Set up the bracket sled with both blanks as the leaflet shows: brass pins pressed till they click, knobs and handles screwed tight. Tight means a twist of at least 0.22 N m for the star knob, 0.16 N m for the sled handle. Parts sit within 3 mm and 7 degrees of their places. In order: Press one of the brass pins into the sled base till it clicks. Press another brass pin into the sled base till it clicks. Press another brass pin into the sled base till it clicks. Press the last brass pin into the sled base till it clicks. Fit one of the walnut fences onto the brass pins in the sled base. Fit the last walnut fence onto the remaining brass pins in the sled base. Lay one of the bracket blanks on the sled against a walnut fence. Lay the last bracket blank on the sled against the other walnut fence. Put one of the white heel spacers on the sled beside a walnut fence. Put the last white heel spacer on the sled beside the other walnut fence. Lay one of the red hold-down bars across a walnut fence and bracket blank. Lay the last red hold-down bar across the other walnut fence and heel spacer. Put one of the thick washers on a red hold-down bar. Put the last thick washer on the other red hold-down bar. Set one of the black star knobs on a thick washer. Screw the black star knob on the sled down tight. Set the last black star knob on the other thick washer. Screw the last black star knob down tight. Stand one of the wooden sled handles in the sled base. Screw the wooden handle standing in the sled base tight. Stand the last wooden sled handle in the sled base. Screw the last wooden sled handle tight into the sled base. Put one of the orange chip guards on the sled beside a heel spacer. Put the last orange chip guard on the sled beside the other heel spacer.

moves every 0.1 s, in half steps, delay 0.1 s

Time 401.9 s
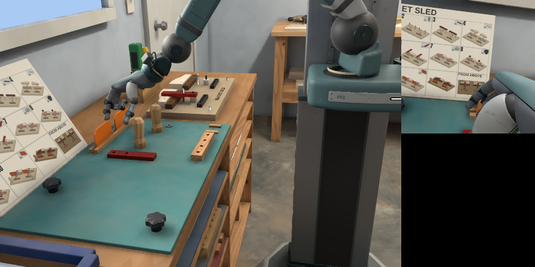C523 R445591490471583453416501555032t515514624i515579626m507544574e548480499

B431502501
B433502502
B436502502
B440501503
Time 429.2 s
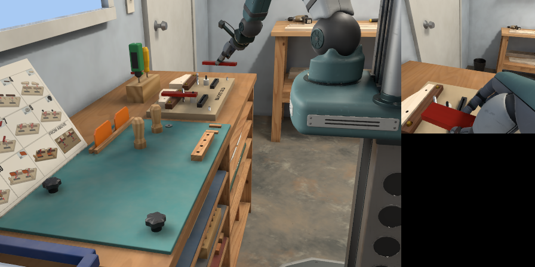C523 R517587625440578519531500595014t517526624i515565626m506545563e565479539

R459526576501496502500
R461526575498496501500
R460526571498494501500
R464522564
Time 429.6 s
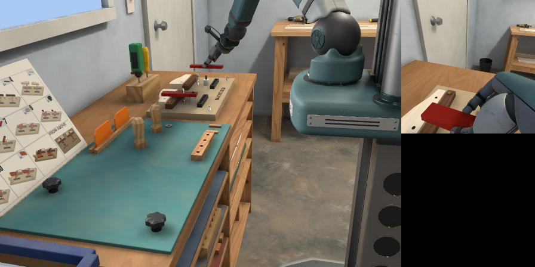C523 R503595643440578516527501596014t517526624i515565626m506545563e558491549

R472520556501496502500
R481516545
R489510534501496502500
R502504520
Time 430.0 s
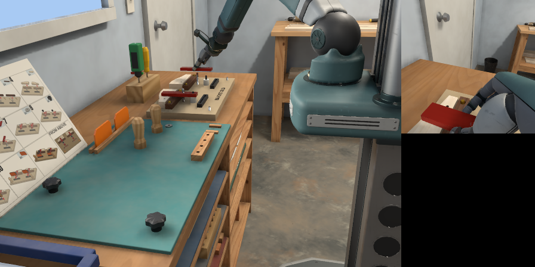C523 R493599654440579514525501597014t517526624i515565626m506545563e553503556

hold
R516498506t499515496
hold
hold
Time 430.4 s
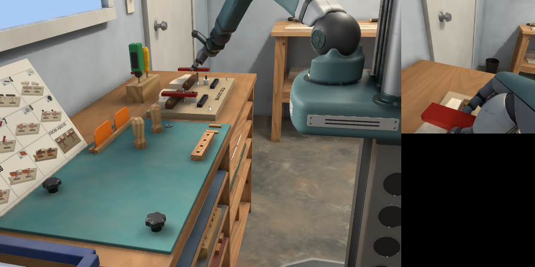C523 R491600656440579514524501597014t516526624i515565626m506545563e552505557

hold
R518500505
R521500507500500500500
R523500508
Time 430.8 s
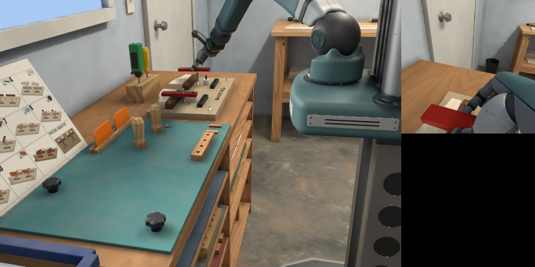C523 R491600656440579514524501597014t515526624i515565626m506545563e552505557

R523498508
hold
hold
hold
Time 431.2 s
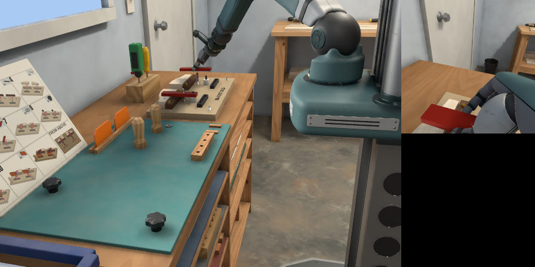C523 R493600657440579515524501597014t515526624i515565626m506545563e553505557

R509506502505498503500
R503510497507496504500
R506508498505496503500
hold
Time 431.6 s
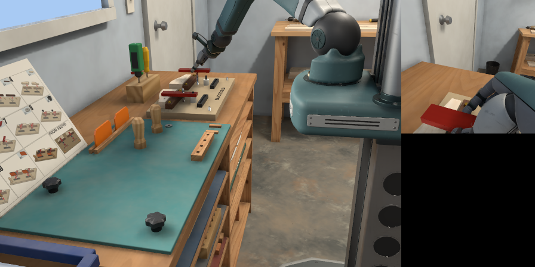C523 R491601656439578516523498597014t515526624i515565626m506545563e552506557

hold
R514500504
R512500505
hold
hold
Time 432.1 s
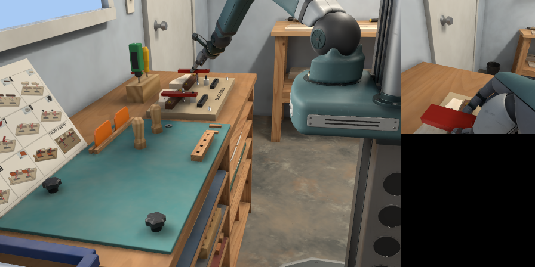C523 R491601656439578517523497597014t515526624i515565626m506545563e552506557

hold
R516504504
R516508504
R516506506
R514500506
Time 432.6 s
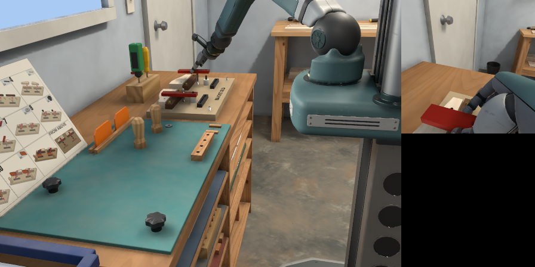C523 R491602656439578516523497597014t515526624i515565626m506545563e552506557

hold
R513500503
hold
R515500502
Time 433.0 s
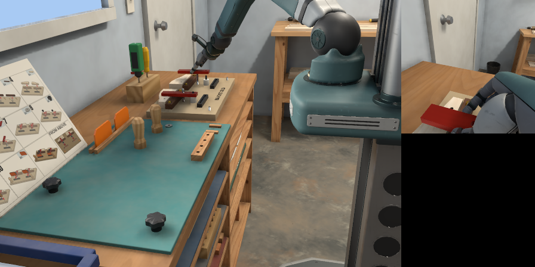C523 R490602656439578516523497597014t515526624i515565626m506545563e552507557

R518500503
R518500503
R518500505
Rt503515496
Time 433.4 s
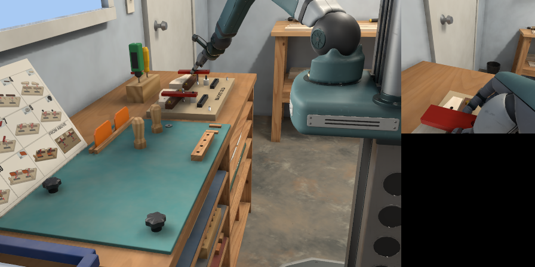C523 R491602656439578516523497597014t514526624i515565626m506545563e552506557

R516500506
R517500508
hold
R514500506
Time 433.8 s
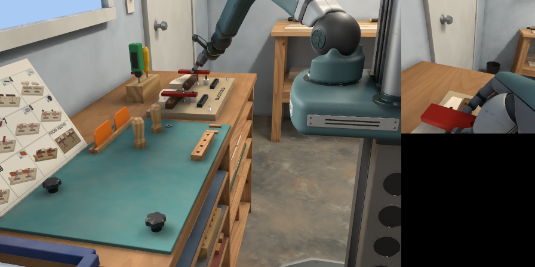C523 R491603656439578517523497597014t516526624i515565626m506545563e552507558

R512500505
hold
hold
R515500502
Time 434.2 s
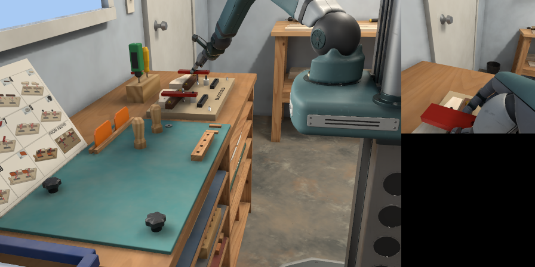C523 R491603656439578516523497597014t516526624i515565626m506545563e552507558

R515502502
R516504504
hold
hold
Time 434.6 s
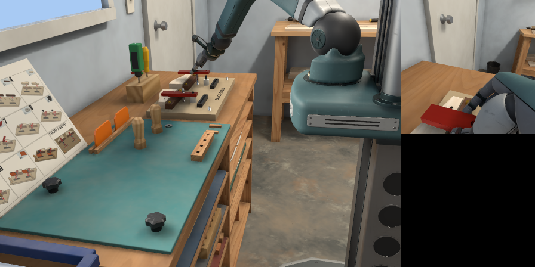C523 R491603656439578517523497597014t516526624i515565626m506545563e552507558

hold
R516502504
R516506504
R516510504502498501500
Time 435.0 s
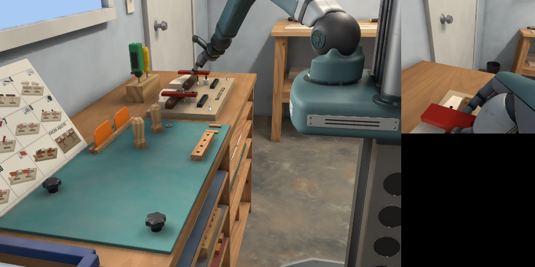C523 R491603656439578517523497597014t516526624i515565626m506545563e552507558

R514510504
R514512504
R516510504
R516510504
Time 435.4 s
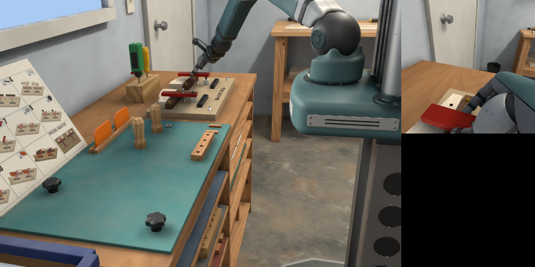C523 R491606656439577517523496597014t516526624i515565626m506545563e551509558

R516510504501498502500
R514510504
R516510504501498502500
R516508504t500515496
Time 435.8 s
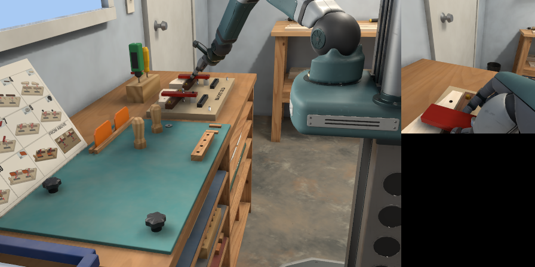C523 R491608656439577518523496597014t516526624i515565626m506545563e551510559

R516504504501500502500
hold
hold
Rt500508498i501492498
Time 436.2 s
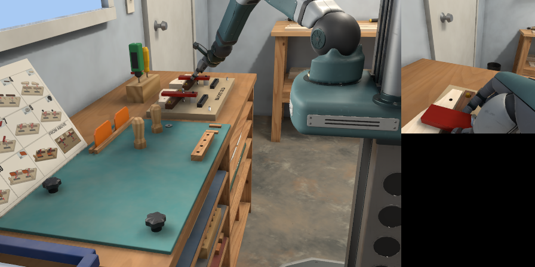C523 R491609656438577518523495597014t515526624i515565626m506545563e551511559

Rt501500500i500499500
Rt500498500i500502500
Rt500496500i500504500
Rt500492500i500510499m500500502
Rt500492500m500499507
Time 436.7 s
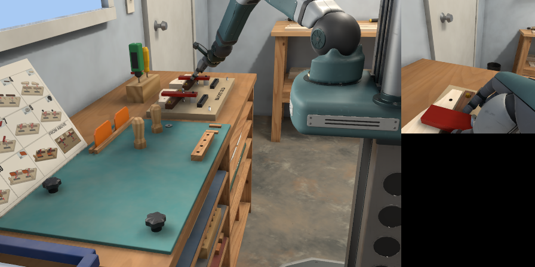C523 R491609656438577518523495597018t515524624i515568626m506545563e551511559

Rt500496500i500506500m500499509
Ri500501500m500499507
Rt500501500m500500505
hold
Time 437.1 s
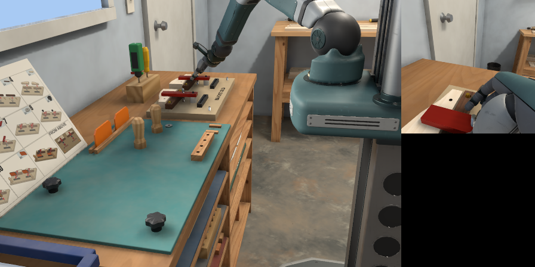C523 R491609656438577518523495597027t515517624i515576625m506543572e551511559

Rm500500502
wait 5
R514494504
R514480504
R514470504
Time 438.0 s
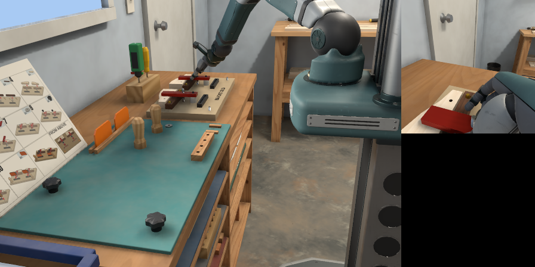C523 R491608656438577518523495597027t515518624i515576625m506543574e551511559

R514464504
R516474504
R514488504
R514498504
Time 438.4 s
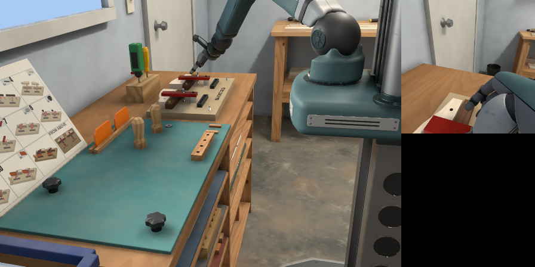C523 R491602656438577518523495597027t515518624i515576625m506543574e552506557

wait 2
Rt500499500i500501500
Rt500493501i500509501
Rt500482501i500519501
Rt500475500i500525499
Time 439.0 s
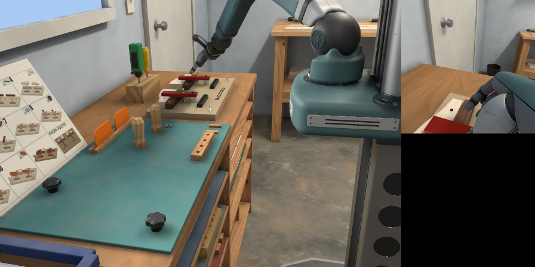C523 R491601655438577518523495597027t515518624i515576625m506543574e552506557

Rt501478498i501521497
Rt501485497
Rt500493498
hold
